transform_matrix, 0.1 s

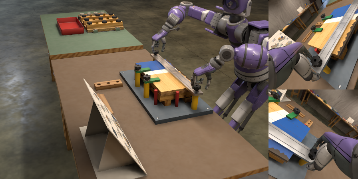R 468 -267 164, 0 0 -100, 100 0 0, 32, tips 15 14 124, 17 78 125, 7 43 74, -10 40 66. L 474 291 163, 0 0 -100, -87 50 0, 32, tips 15 -14 124, 13 -80 125, 7 -43 74, -10 -40 66. Base. Camera 1231 1453 847, -29 -84 -46, -95 33 0
right matrix: -0.004 1.000 -0.002 0.468 1.000 0.004 0.002 -0.267 0.002 -0.002 -1.000 0.164; gripper: 0.032; thumb: 0.015 0.014 0.124; index: 0.017 0.078 0.125; middle: 0.007 0.043 0.074; ring: -0.010 0.040 0.066
left matrix: -0.497 -0.868 0.002 0.474 -0.868 0.497 0.000 0.291 0.000 -0.001 -1.000 0.163; gripper: 0.032; thumb: 0.015 -0.014 0.124; index: 0.013 -0.080 0.125; middle: 0.007 -0.043 0.074; ring: -0.010 -0.040 0.066
base: 0.000 0.000 0.000

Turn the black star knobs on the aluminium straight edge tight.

right matrix: 0.002 1.000 0.000 0.460 1.000 -0.002 0.001 -0.292 0.001 0.000 -1.000 0.163; gripper: 0.034; index: 0.015 0.082 0.125
left matrix: -0.501 -0.865 0.000 0.455 -0.865 0.501 0.000 0.273 0.000 0.000 -1.000 0.163; gripper: 0.033; index: 0.015 -0.081 0.126; middle: 0.007 -0.043 0.073; ring: -0.010 -0.041 0.065
base: 0.000 0.000 -0.001
